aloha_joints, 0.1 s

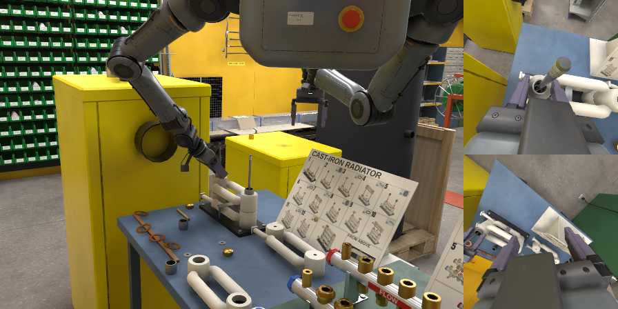R joints 30 -12 -28 79 11 -111 19, 535 6 347, 0 0 -100, 0 -100 0, 94. L joints 38 58 -84 79 -12 9 52, 494 316 150, 45 -50 -74, -75 -67 0, 45. Torso joints 681. Base. Camera -940 15 608, 95 17 -26, 18 -98 3
[0.667, 1.018, -1.468, 1.380, -0.204, 0.164, 0.901, 0.48, 0.531, -0.216, -0.482, 1.374, 0.194, -1.946, 0.340, 1.00, 0.681, 0.000, 0.000, 0.000]

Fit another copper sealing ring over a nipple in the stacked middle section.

[0.670, 1.056, -1.466, 1.422, -0.220, 0.152, 0.904, 0.70, 0.530, -0.218, -0.483, 1.373, 0.194, -1.945, 0.340, 1.00, 0.681, 0.000, 0.000, 0.000]
